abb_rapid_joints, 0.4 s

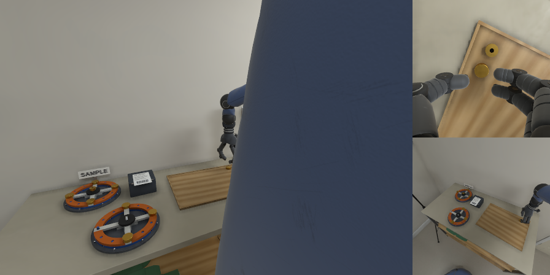R joints 98 41 -124 76 -65 13 -64, 882 -443 56, -1 0 -100, -99 -16 1, 37, tips 0 -31 158, 15 29 160, -15 29 160. Torso joints 821. Base. Camera 64 229 491, 82 -51 -26, -53 -85 -1
MoveAbsJ [98.4,41.0,-123.6,75.6,-64.9,12.8,-63.8], vmax, fine, tool0;
g_MoveTo 37.1;
Set_thumb [0.0,-30.9,158.2];
Set_index [15.2,28.8,160.3];
Set_middle [-15.2,28.6,160.5];
Set_torso [820.7];
Set_base [0.0,0.0,0.0];

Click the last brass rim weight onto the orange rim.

MoveAbsJ [96.8,40.8,-123.5,75.3,-63.5,11.5,-63.5], vmax, fine, tool0;
g_MoveTo 37.4;
Set_thumb [0.0,-30.5,158.2];
Set_index [15.2,28.8,160.7];
Set_middle [-15.2,29.0,160.4];
Set_base [0.1,-0.1,0.0];
